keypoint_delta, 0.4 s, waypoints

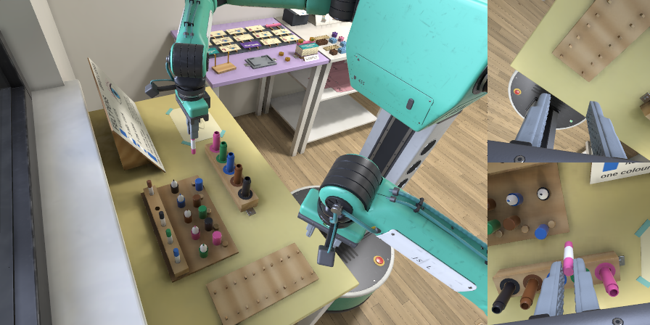R -96 543 620, -1 100 0, -46 0 89, 11. L 202 532 309, 10 98 15, -84 0 54, 40. Base. Camera 733, 6 72 69, 100 -8 0

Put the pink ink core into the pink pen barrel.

R558474596501499506505499498 L499499500 B500500500
